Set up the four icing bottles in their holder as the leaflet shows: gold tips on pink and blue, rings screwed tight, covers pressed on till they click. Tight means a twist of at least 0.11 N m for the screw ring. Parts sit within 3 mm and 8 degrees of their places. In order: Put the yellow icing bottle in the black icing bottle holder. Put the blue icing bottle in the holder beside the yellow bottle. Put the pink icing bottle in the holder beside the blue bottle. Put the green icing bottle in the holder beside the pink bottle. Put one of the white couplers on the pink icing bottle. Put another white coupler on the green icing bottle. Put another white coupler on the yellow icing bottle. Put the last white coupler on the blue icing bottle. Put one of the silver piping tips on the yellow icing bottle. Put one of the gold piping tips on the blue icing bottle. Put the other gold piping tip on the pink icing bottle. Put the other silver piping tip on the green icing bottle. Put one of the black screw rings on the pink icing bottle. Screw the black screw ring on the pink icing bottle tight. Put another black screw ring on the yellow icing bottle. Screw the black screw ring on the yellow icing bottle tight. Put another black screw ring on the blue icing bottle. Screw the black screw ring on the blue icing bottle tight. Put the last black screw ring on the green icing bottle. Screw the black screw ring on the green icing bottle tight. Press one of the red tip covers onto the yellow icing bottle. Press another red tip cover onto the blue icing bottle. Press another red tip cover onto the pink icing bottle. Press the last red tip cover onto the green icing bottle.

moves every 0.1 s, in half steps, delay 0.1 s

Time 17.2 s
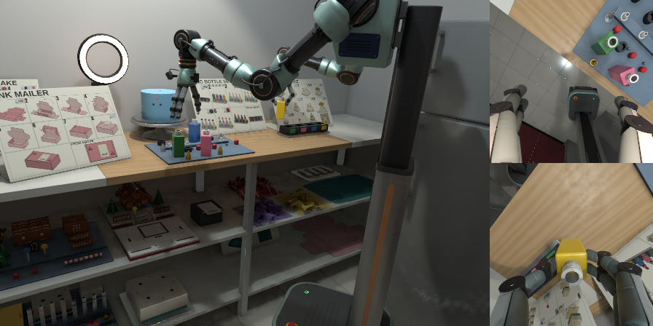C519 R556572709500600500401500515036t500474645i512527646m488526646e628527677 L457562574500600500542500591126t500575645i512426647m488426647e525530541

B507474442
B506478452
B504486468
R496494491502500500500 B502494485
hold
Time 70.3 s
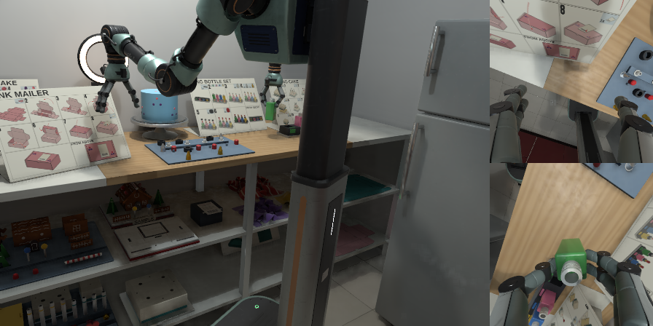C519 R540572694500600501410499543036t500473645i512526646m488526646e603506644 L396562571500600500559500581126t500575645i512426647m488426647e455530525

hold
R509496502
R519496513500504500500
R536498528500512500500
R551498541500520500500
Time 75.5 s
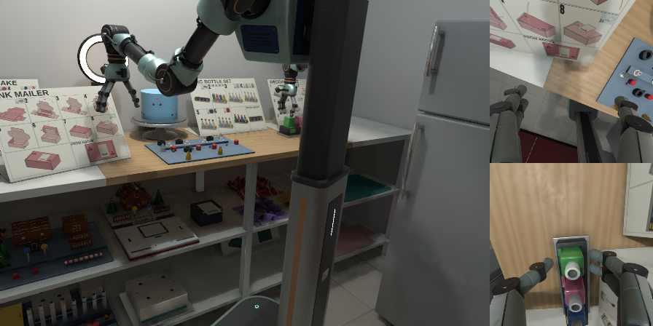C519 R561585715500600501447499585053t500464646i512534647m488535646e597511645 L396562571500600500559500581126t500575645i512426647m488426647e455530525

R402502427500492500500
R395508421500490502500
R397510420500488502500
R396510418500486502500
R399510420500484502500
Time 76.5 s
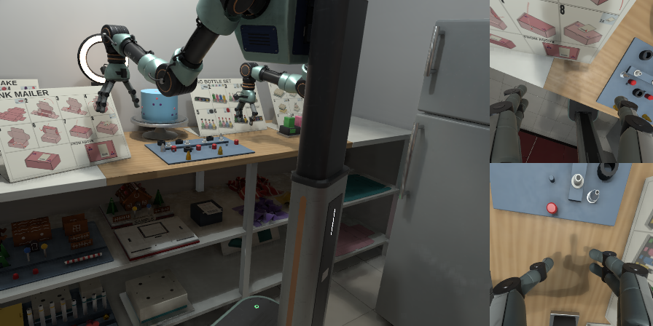C519 R504592673498600502428497569053t500464646i512534647m488535646e567541623 L396562571500600500559500581126t500575645i512426647m488426647e455530525

R401514421502486502500
R416516435502488502500
R435520449500490502500
R461522469500492502500
R482524483
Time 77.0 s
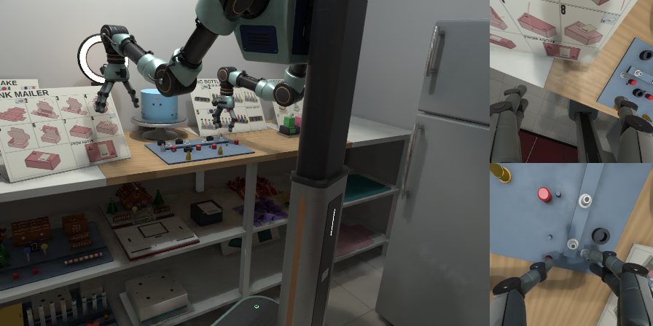C519 R484596658497600503421496562053t500464646i512534647m488535646e550546609 L396562571500600500559500581126t500575645i512426647m488426647e455530525

R495516493500498500500
R500508498500498500500
hold
R502500498
hold
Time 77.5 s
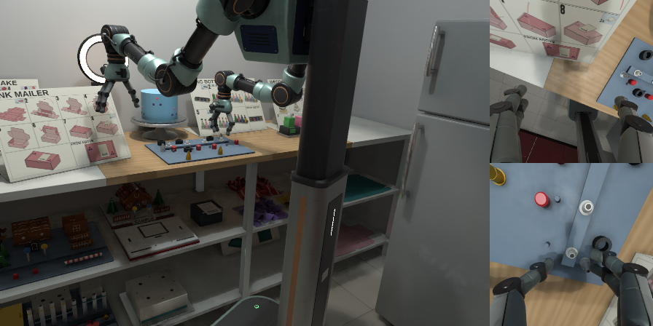C519 R482600657497600503420496560053t500464646i512534647m488535646e548546607 L396562571500600500559500581126t500575645i512426647m488426647e455530525

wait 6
R502498500
R502498502
hold
hold
R502498498
Rt500505500i500496500m500496500
Rt500512500i500488500m500488500
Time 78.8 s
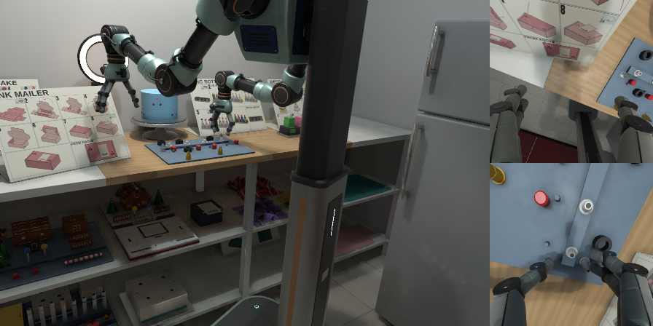C519 R483600657497600503420496560053t500464646i512534647m488535646e548546607 L396562571500600500559500581126t500575645i512426647m488426647e455530525

Rt500513500i500488500
Rt500506500i500489500m500489500
R502500498t500505500m500495500
R504510497i500499500m500499500
R506522497500500502500t500508498i500497499m500497499
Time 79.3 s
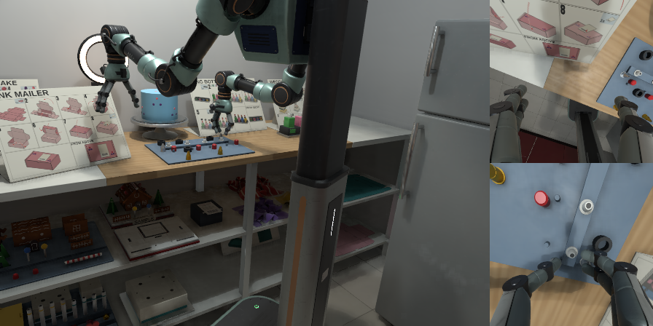C519 R483600657497600503420496560027t500477646i512521647m488522647e548546607 L396562571500600500559500581126t500575645i512426647m488426647e455530525

R504526497t500501500i500499500m500498500
R502526498
R500518498
R502510500t500499500
hold
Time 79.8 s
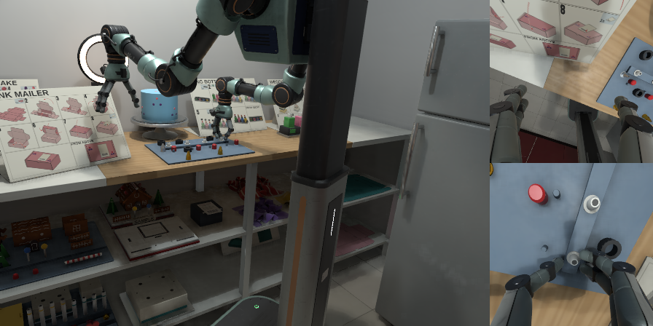C519 R483607657496600503420495560024t500479646i512520647m488520646e548547606 L396562571500600500559500581126t500575645i512426647m488426647e455530525

hold
R502498498
hold
Rt500504500i500495500m500496500
Rt500505500m500495500
Rt500505500i500495500
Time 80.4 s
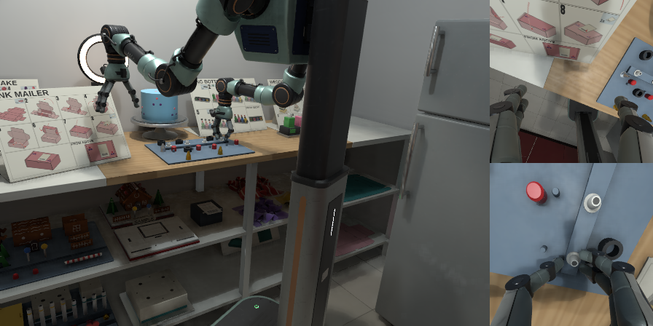C519 R483607657496600503420495560020t500481646i512518647m488518647e549547606 L396562571500600500559500581126t500575645i512426647m488426647e455530525

Rt500505500i500494500m500495500
Rt500505500i500495500m500495500
Rt500505500i500494500m500495500
Rt500505500i500499499m500495500
Rt500501500i500497499m500499500
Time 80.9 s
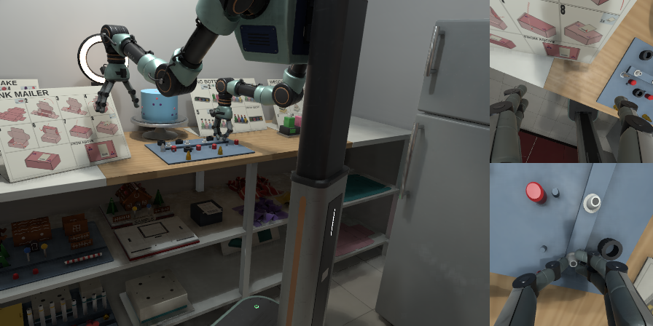C519 R483607657496600503420495560008t500487646i512513648m488513647e548547606 L396562571500600500559500581126t500575645i512426647m488426647e455530525

R502496498t500504497i500495497m500496498
R502486498t500506497i500494498m500495498
R502474500m500494497
R511460506t500506498
R525452513
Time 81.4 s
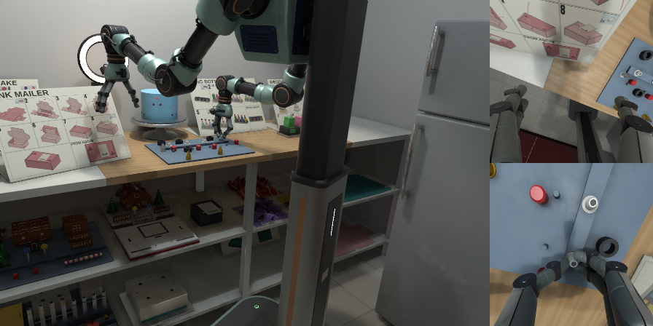C519 R483604657496600503420495560005t500489645i512511646m488511646e549547607 L396562571500600500559500581126t500575645i512426647m488426647e455530525

R549454531i500495499
R571460549
R588464564t500507497
R597468569i500495498m500495498
R597466569
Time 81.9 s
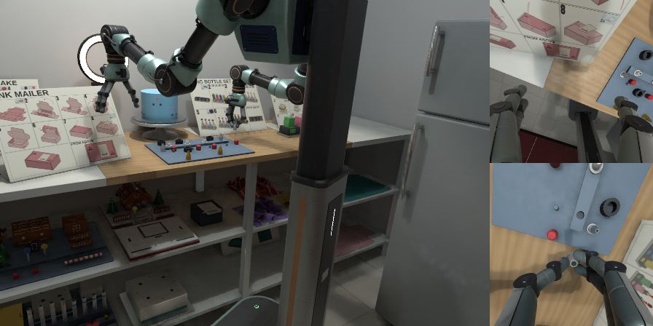C519 R503592672496600503420495560005t500489645i512511647m488511646e568542621 L396562571500600500559500581126t500575645i512426647m488426647e455530525

R597466569i500494497
R597468569
R601468570t500507497i500494498
R601468568m500494498
R598470566t500508497
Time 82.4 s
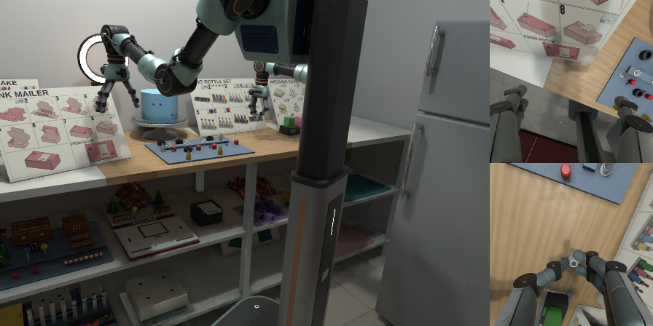C519 R526585689496600503420495560005t500489645i512511647m488511646e588528635 L396562571500600500559500581126t500575645i512426647m488426647e455530525

R599470568
R597470567
R597470567
R599470568
R598474566
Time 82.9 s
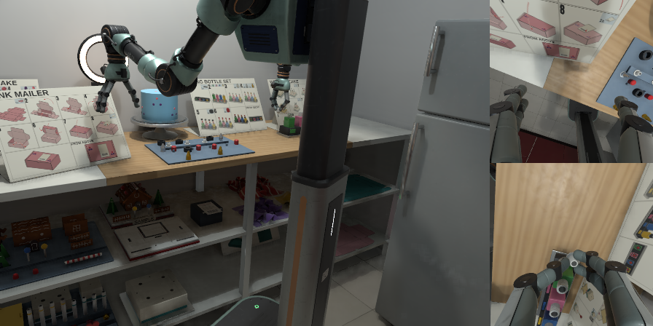C519 R555577710496600503420495560004t500489645i512511647m488511646e604502646 L396562571500600500559500581126t500575645i512426647m488426647e455530525

R600476566
R600478564
R595480561
R576492544
R550504525
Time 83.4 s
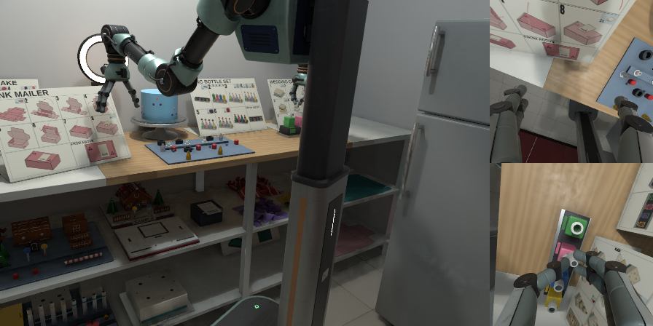C519 R580572728495600503420495560004t500489645i512511647m488511646e600499649 L396562571500600500559500581126t500575645i512426647m488426647e455530525

R527512511
R513514504
R506510499
R501504496
hold
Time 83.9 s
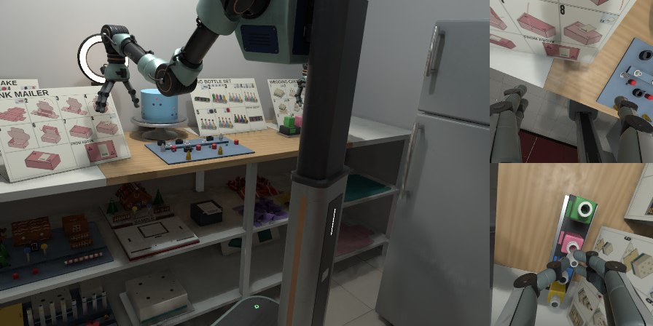C519 R584576730496600503420495560004t500489645i512511647m488511646e596502650 L396562571500600500559500581126t500575645i512426647m488426647e455530525

R501498496
hold
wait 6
R498496492
hold
R501496494
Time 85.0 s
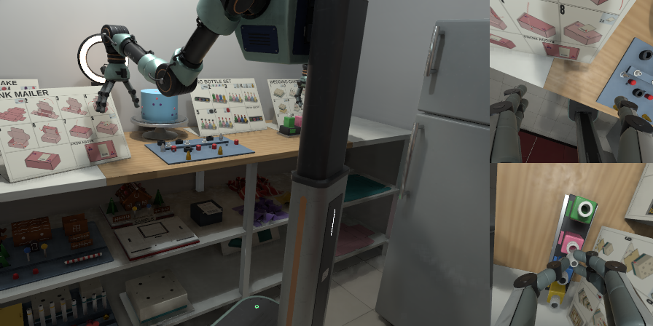C519 R584576730496600503420495560004t500489645i512511647m488511646e597502650 L396562571500600500559500581126t500575645i512426647m488426647e455530525

hold
hold
hold
R499500494501500504500
R498502492501500506500
R498504492501500506500
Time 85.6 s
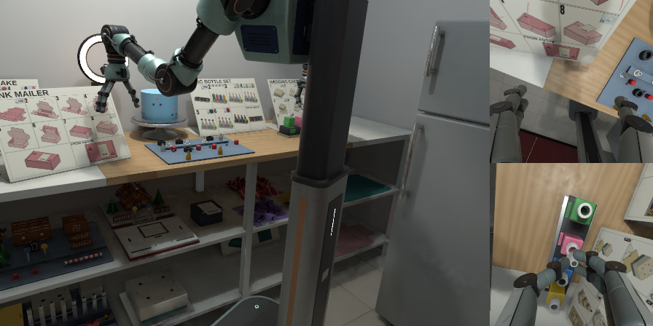C519 R584577729494600503420493560004t500489645i512511647m488511646e598502650 L396562571500600500559500581126t500575645i512426647m488426647e455530525

R498504492501500506500
R498506492499500506500
R499506494
R499508494
R499506496
